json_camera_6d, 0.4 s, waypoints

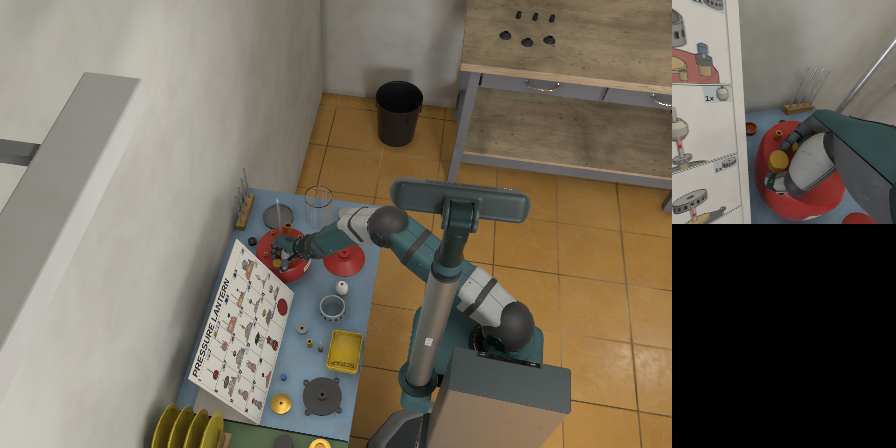R -178 118 1973, -32 67 67, -45 -73 52, 25, tips 15 19 124, 15 75 125, 6 43 73. Base. Camera 1763, 0 -58 -81
{"arm": {"position": [-0.178, 0.118, 1.973], "rotation": [-0.836, 0.137, -0.531, -0.448, -0.730, 0.517], "gripper": 0.025, "thumb": [0.015, 0.019, 0.124], "index": [0.015, 0.075, 0.125], "middle": [0.006, 0.043, 0.073]}, "base": [0.000, 0.000, 0.000]}

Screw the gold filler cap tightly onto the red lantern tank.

{"arm": {"position": [-0.179, 0.118, 1.972], "rotation": [-0.756, 0.416, -0.505, -0.642, -0.624, 0.445], "gripper": 0.025, "thumb": [0.015, 0.019, 0.124], "index": [0.015, 0.075, 0.125], "middle": [0.006, 0.044, 0.074]}, "base": [0.000, 0.000, 0.000]}
